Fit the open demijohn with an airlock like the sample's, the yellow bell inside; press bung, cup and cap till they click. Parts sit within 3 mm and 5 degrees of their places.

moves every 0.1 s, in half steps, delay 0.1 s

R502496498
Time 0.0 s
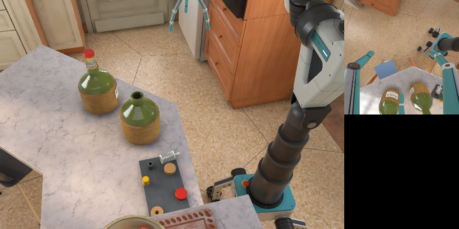C549 R517693555500600500508500400175t500404700i583548700m417548700e605632579

R500496486500502500500t500506500i495497500m505497500
R494494466498504500500t500512500i490494500m510494500
R484498434498508500500t500512500i490494500m510494500
R474506400496514498500t500511500i491495500m509495500
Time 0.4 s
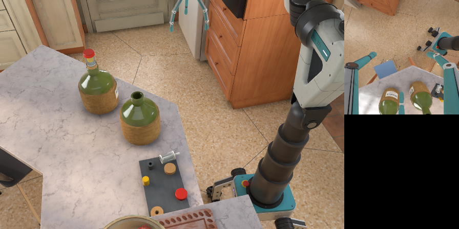C549 R517693552500600499506499400161t500413700i575543700m425543700e604632579

R468514374494518498500t500511500i490495500m510495500
R464520358492522498500t500511500i491495500m509495500
R462524352490524496500t500511500i491495500m509495500
R462528350490528496500t500511500i491494500m509494500
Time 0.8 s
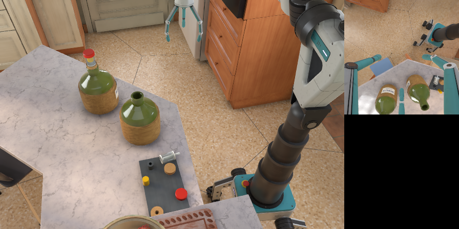C549 R511696531501600496496496400133t500428700i563537700m437537700e592636577

R462530350488530496500t500511500i491494500m509494500
R464532350488530496500t500511500i490494500m510494500e406532458
R466532352488532494500t500511500i490495500m510495500
R466534352488532494500t500506500i492496500m508496500
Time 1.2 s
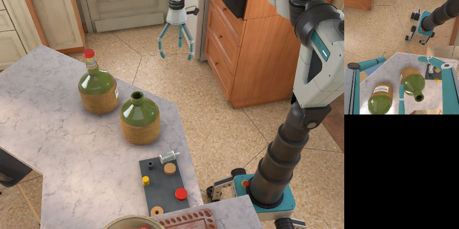C549 R504701505503599490478491403105t500442700i552529700m448529700e574643571

R464536352488534492500t500525496i468482495m532482495
R464538352488534492500t500501500i498499500m502499500
R466540352488534492500
R466542354488534492500e424542426
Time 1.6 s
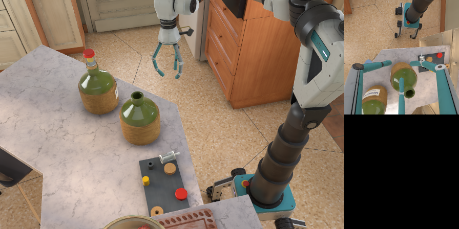C549 R497708480505598483459486410072t500455699i535521699m465521699e557650560

R468542354488536490500t500497500e428538422
R468542354488536490500
R468546354488536488500
R468548354488534488500
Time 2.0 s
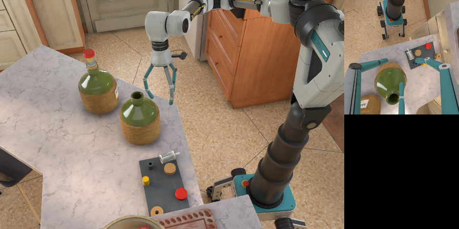C549 R491715455507597475440484421091t500448700i545526700m455526700e544657546

R470550356490534488500
R472552356490534488500
R472554356490534488500
R472558358490534488500e466540398
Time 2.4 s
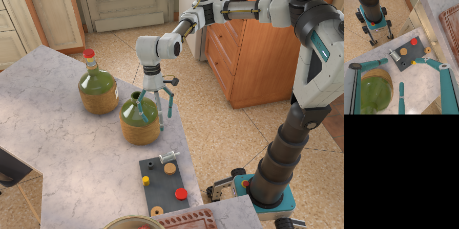C549 R486724430509594468425485436091t500448700i545526700m455526700e534665529

R474562360490532486500
R476564360490530486500
R478568362492528486500
R480572364492528488500
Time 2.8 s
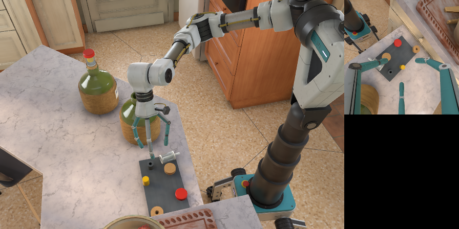C549 R481735406511591461413490452091t500448700i545526700m455526700e528671510

R484578366492526488500
R486584370492526488500
R492590378494522488500
R496592390494520490500e516526382
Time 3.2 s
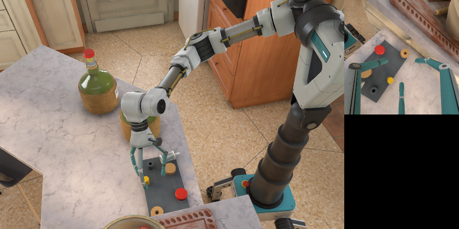C549 R477748383513588455406496466091t500448700i545526700m455526700e527678489

R502584414496516494500
R504568438496512496500
R504544464498508498500
R504524482
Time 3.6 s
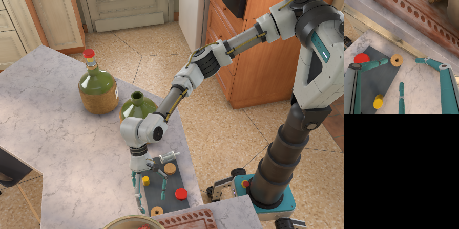C549 R477762368513587452403500474091t500448700i545526700m455526700e530682471

hold
hold
hold
hold
hold
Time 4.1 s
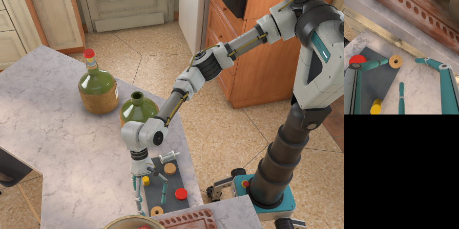C549 R477764367513587451403500475091t500448700i545526700m455526700e531684468

hold
R504494498
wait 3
Rt500496500
Rt500494500i477486500m523486500
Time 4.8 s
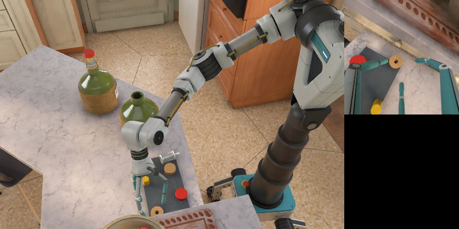C549 R477764367513587452403500475091t500448700i545526700m455526700e531684468

hold
Ri479488499m521488499
hold
hold
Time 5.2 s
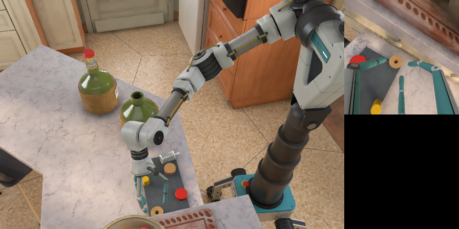C549 R477764367513587451403500475061t500442700i523513700m477513700e531684468

hold
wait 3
R506510494
R508522488
R512536480
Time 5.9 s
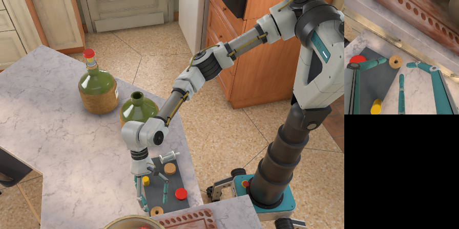C549 R477764367513587451403500475056t500442700i520512699m480512699e531684468

R512542478
R512542478
R508534480
R506520486
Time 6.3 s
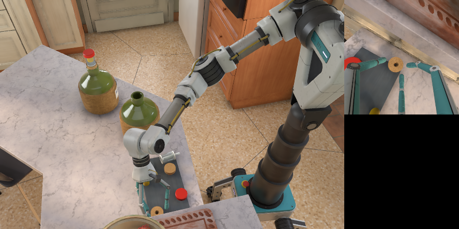C549 R479771364513586451403500475056t500442700i520512699m480512699e533685462

hold
hold
hold
R502498500t500513500i490494500m510494500
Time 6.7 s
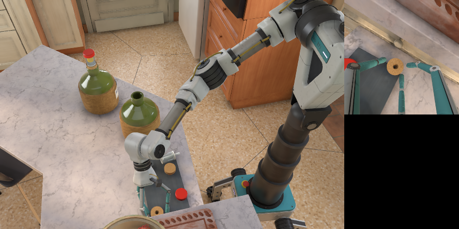C549 R479774362513587451403500475056t500442700i520512699m480512699e534686459

Rt500520500i488493500m512493500
hold
Rt500512500i494497500m508494500
Rt500518499i491493499m511490498
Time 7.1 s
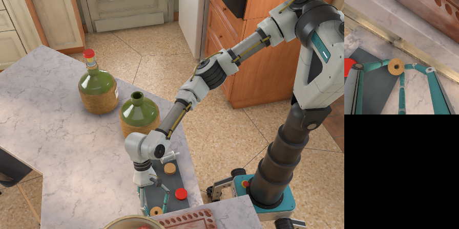C549 R479774362513587451403500475037t500455700i512508700m488509701e534686459

Rt500524497i488490497m515485496
Rt500529495i484487494m517481492
Rt500532493i481483491m519476489
Rt500534493i479481489m516473489
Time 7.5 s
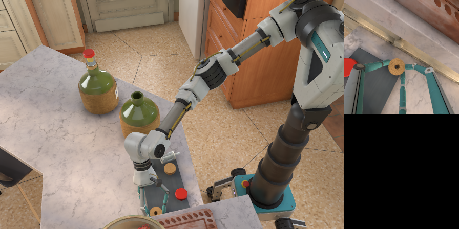C549 R479774362513587451403500475034t500457700i511508702m491510702e534686459

hold
hold
hold
hold
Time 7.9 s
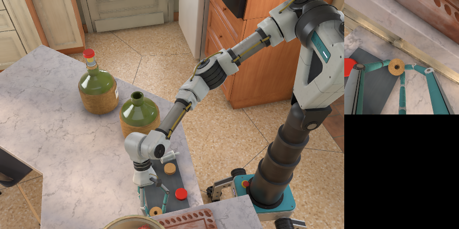C549 R479773362513587451403500475033t500457700i510508701m491509702e534686459

hold
hold
hold
hold
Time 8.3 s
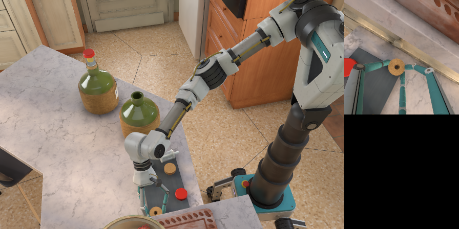C549 R479773362513587451403500475033t500457700i510508701m491509702e534686459

hold
hold
hold
hold
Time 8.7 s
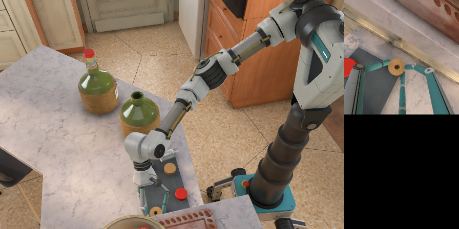C549 R479773362513587451403500475033t500457700i510508701m491509702e534686459

hold
hold
hold
hold
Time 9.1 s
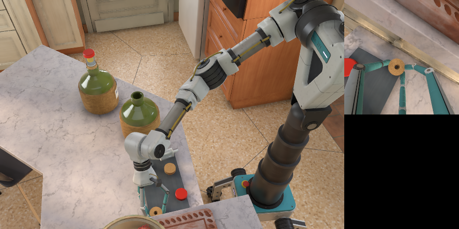C549 R479773362513587451403500475033t500457700i510508701m491509702e534686459

hold
hold
hold
hold
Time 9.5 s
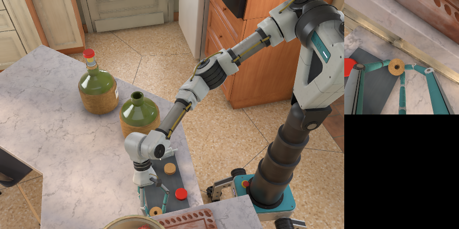C549 R479773362513587451403500475033t500457700i510508701m491509702e534686459

hold
hold
hold
hold
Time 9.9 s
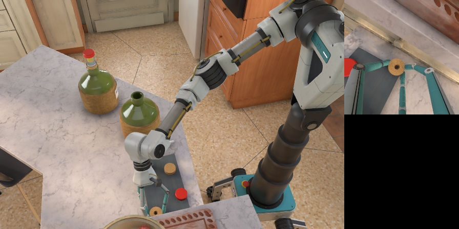C549 R479773362513587451403500475033t500457700i510508701m491509702e534686459

hold
hold
hold
R502484504
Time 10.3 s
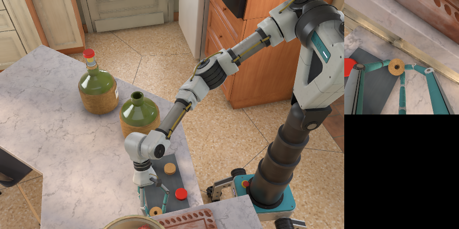C549 R479773362513587451403500475033t500457700i510508701m491509702e534686459

R500464510
R498440520
R494424534
R490414560e472478588
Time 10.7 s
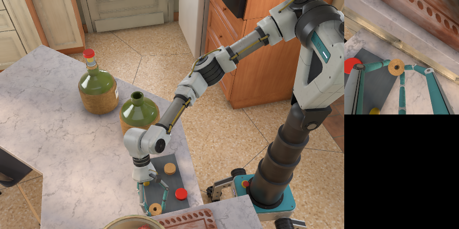C549 R479767364512587452403500475033t500457700i509508701m489509702e533685464

R486410584
R482408604500500500500
R480408614
R480412618
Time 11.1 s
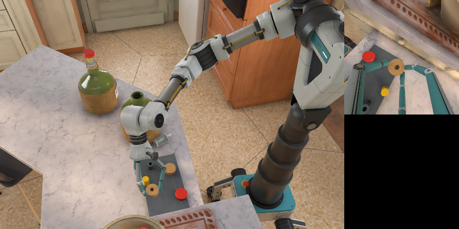C549 R476753379512587452403500476033t500457700i509508701m489509702e529682481

R478416620
R478420622e496462598
R478422624e500458594
R478424624e504458590
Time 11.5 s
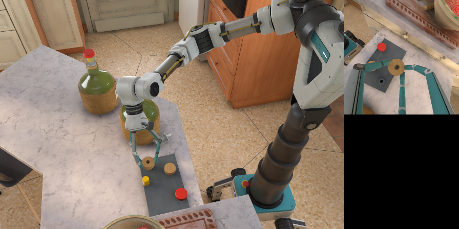C549 R472739400512587451403499476033t500457700i508508701m489509702e528677499

R478426624e508460584
R478428626e512460582
R478428628
R478430628
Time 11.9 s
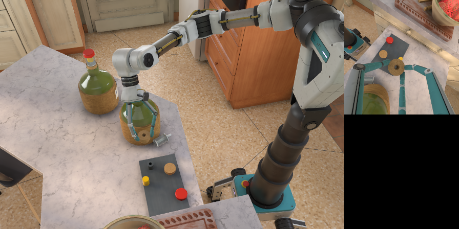C549 R468727422512587451403499476033t500457700i508508701m489509702e529670515

R478434630
R476436630
R476442632
R478450626
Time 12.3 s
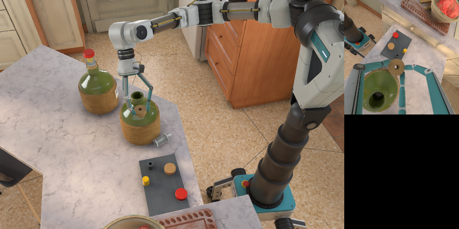C549 R463716444512586451403499476033t500457700i508508701m489509702e532664527

R480462618
R484482592
R490500564e508488518
R496506532
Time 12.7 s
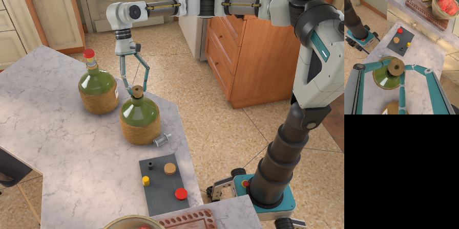C549 R460710463512586451403500475033t500457700i508508701m489509702e535660534

R500504512
hold
hold
hold
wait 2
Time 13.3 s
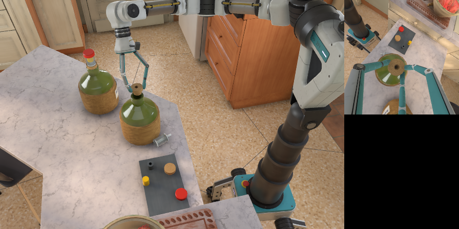C549 R459712466512587451403500475033t500457700i508508701m489509702e536659536

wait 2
R500506494506500502500
R498514490510500504500
R498522490510500504500
R500526494
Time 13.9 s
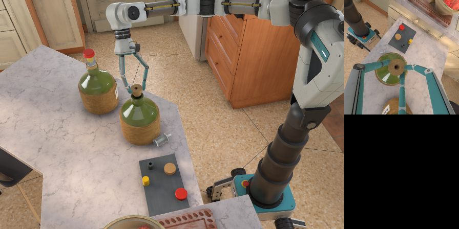C549 R459713466511588454403500475033t500457700i508508701m489509702e535659535

R502528498
R504526500
R504516498
R504508498
